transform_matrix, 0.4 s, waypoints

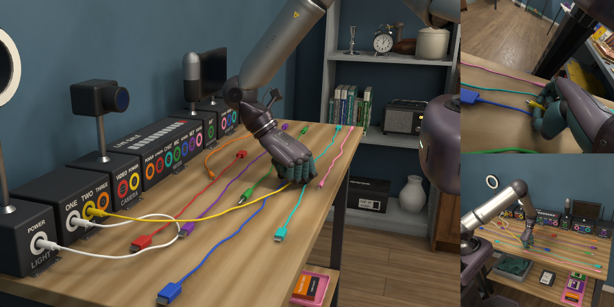R 393 -191 795, -5 -19 -98, -96 26 0, 0, tips 17 36 105, 19 56 107, 6 44 69, -9 40 61, -21 39 55. Base. Camera 184 776 1196, 33 -89 -32, -94 -35 0
matrix: -0.257 -0.965 -0.054 0.393 -0.947 0.262 -0.186 -0.191 0.194 0.003 -0.981 0.795; gripper: 0.000; thumb: 0.017 0.036 0.105; index: 0.019 0.056 0.107; middle: 0.006 0.044 0.069; ring: -0.009 0.040 0.061; little: -0.021 0.039 0.055
base: 0.000 0.000 0.000

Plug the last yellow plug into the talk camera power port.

matrix: -0.258 -0.965 -0.052 0.392 -0.947 0.263 -0.185 -0.190 0.192 0.001 -0.981 0.797; thumb: 0.020 0.055 0.094; index: 0.023 0.039 0.095; middle: 0.006 0.044 0.064; ring: -0.010 0.041 0.057; little: -0.021 0.040 0.052
